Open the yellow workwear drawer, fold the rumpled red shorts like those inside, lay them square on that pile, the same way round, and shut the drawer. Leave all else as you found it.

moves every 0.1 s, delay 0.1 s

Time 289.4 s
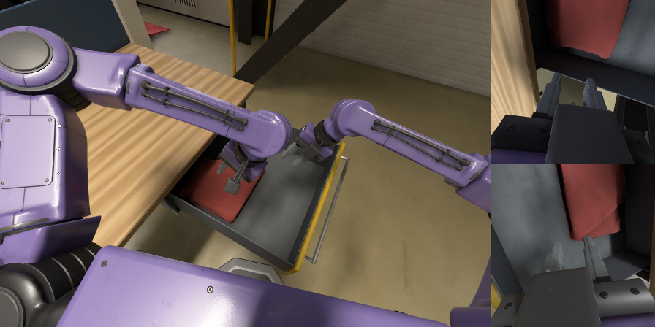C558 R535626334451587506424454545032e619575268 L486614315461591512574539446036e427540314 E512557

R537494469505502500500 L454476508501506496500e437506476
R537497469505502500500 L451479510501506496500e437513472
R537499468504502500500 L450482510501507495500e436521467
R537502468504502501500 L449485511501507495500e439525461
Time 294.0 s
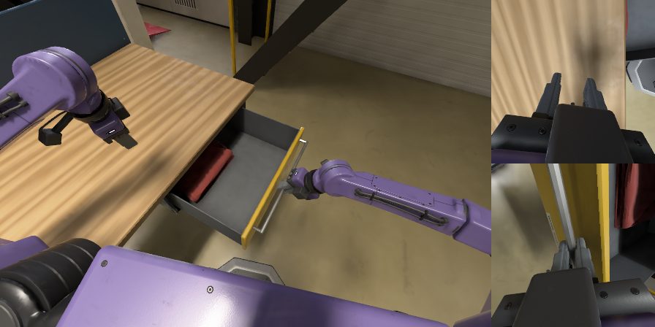C557 R529653326452583528428444541012e622587260 L423598333492596526561526425036e369573266 E512557

R443501534e456510547
R444501533e454508542
R447501532e453507537
R450501531e454506531
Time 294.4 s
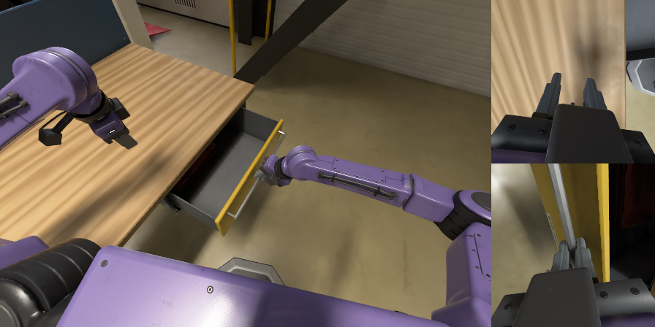C557 R509653337451583528428444541012e608591277 L423598333492596526561526425036e369573266 E512557

R453500529e455506526
R457500527e458505521
R461500525e460504517
R466500522e464502514
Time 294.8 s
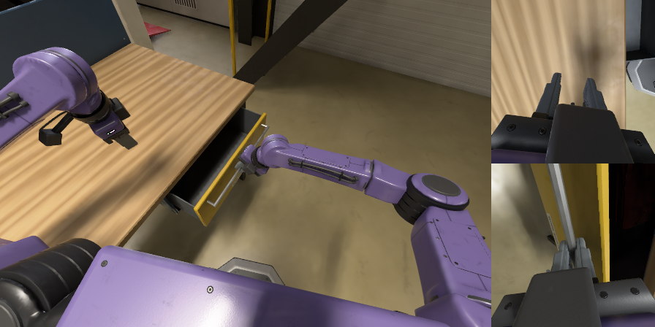C557 R492654346451583527428444541012e591592287 L423598333492596526561526425036e369573266 E512557

R470500520e467502511
R475500517e472502508
R478500516
R480500514
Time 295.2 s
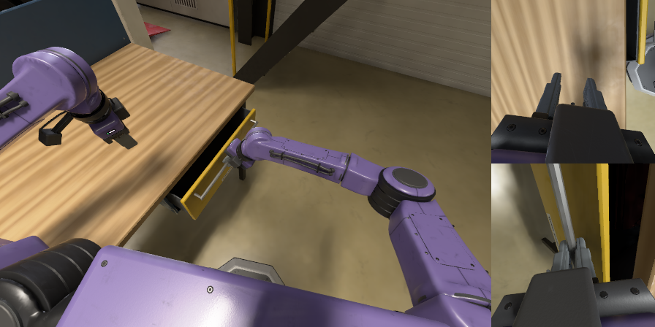C558 R482654352451583527428444541012e579593292 L423598333492596526561526425036e369573266 E512557

R483500513
R489500510
hold
R499500504
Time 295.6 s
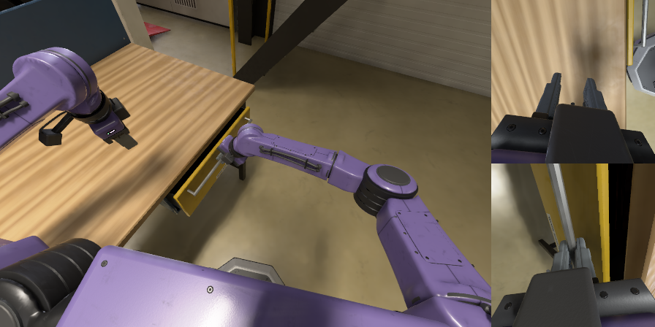C558 R477654355451583527428444541012e572593293 L423598333492596526561526425036e369573265 E512557

hold
hold
R494500505
R489500506
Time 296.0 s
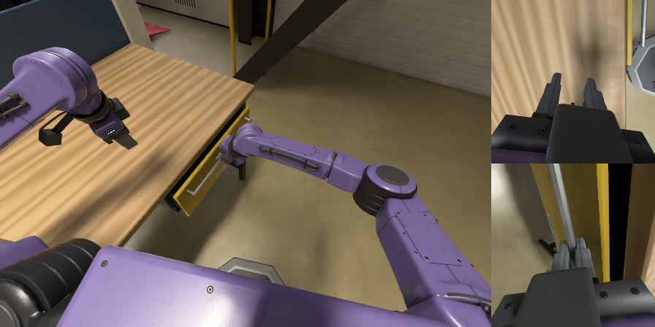C558 R476654355451583527428444541012e571593293 L423598333492596526561526425036e369573265 E512557

R485500508
R485500508
R487500508 L499501501
R489500507e487503500
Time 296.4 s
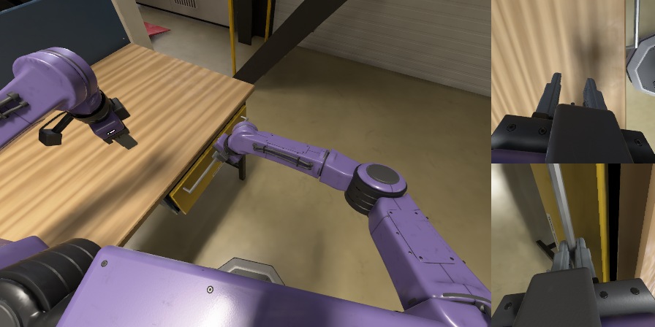C558 R473654357451583527428444541012e566593294 L423598333492596526561526425036e369573265 E512557

R491500506
R492500505
hold
hold
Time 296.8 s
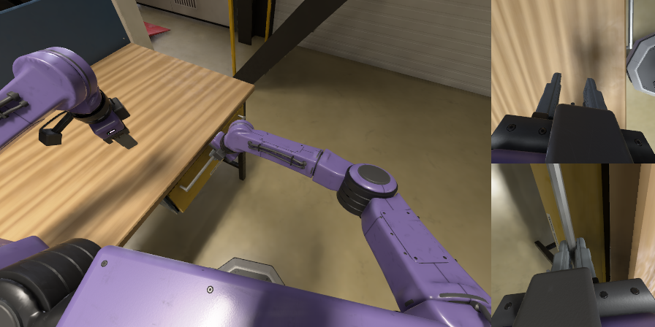C558 R469653359451583527428444541012e562593294 L423598333492596526561526425036e369573265 E512557

hold
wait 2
R499500501
R497500502
R496500502
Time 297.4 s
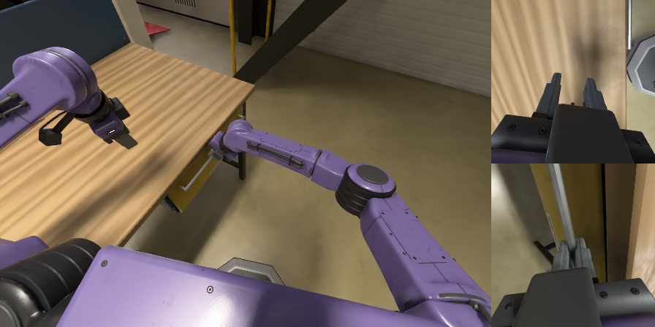C558 R469653359451582528428443541012e562593294 L423598333492596526561526425036e369573265 E512557

R496500502
hold
R497500502500501500500
hold
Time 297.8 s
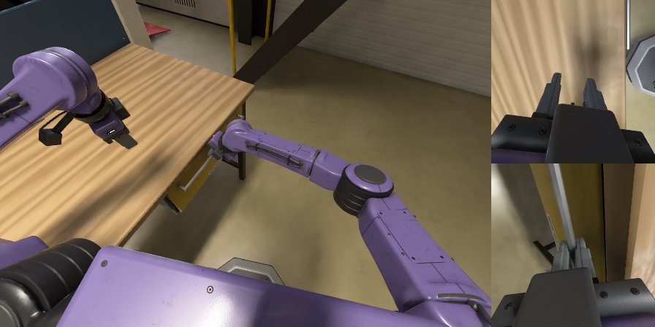C558 R468653360451583528428444541012e560593294 L423598333492596526561526425036e369573265 E512557

hold
R498500501500501500513
R500500500
R503497499
R507491497
R512482494
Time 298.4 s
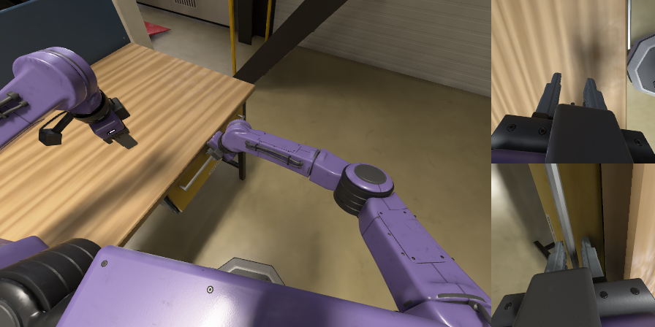C558 R468653359451583528428444541025e561593294 L423598333492596526561525425036e370573265 E512557

R515476491500500500510e525490501
R519468489e530487501
R522464487500500500515e534485499
R528460484e540480497
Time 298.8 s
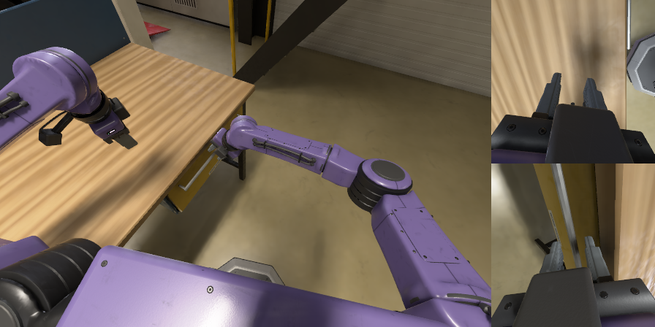C558 R473646357451582528429443541035e569590294 L423598333492596526561525425036e369573265 E512557

R533460481499500500510e543479494
R539460478e547479490
R543463476499499500500e548481486
R545468474e548484482
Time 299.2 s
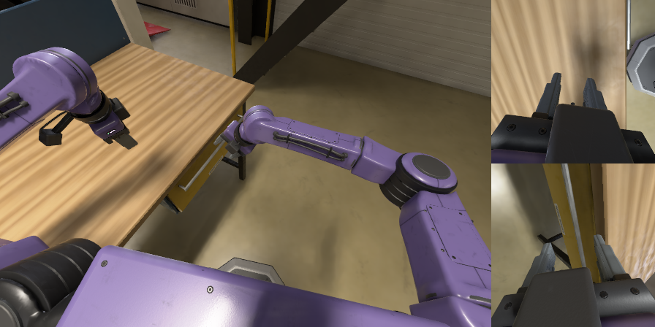C558 R484632350451582529429443542060e583583293 L423598333492596526561525425036e369573265 E512557

R544474474e547486478
R538480477e539489479
R530485482e530491482
R518492489e517496489
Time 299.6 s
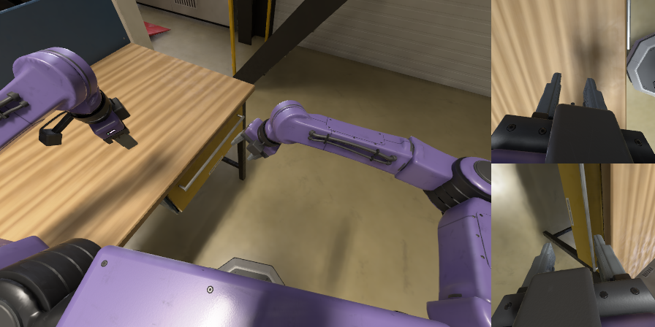C558 R499622342451582529429443541060e600577286 L423598333492596526561526425036e369573265 E512557

R508496495
hold
hold
hold
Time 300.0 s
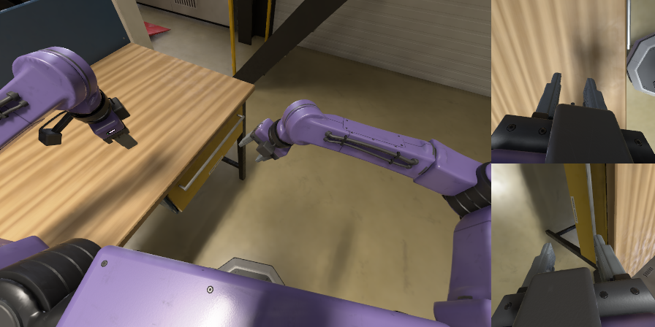C558 R504619339451582528429443541060e604576283 L423598333492596526561526425036e369573265 E512557

hold
hold
hold
hold
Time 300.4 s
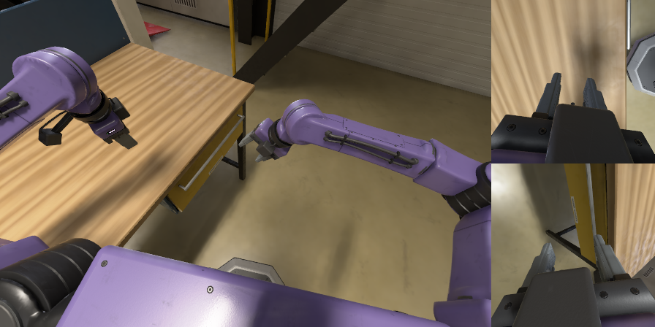C558 R504619339451582528429443541060e604576283 L423598333492596526561526425036e369573265 E512557

hold
hold
hold
hold
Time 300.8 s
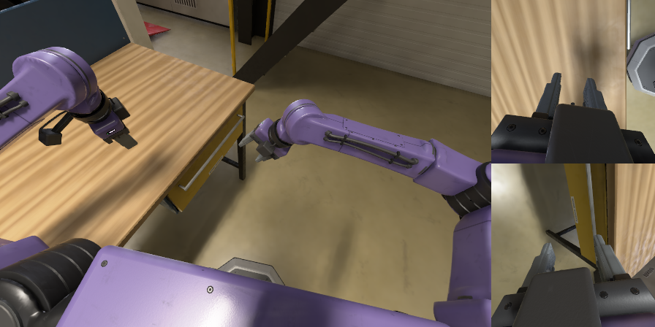C558 R504619339451583528429443541060e604576283 L423598333492596526561526425036e369573265 E512557

done
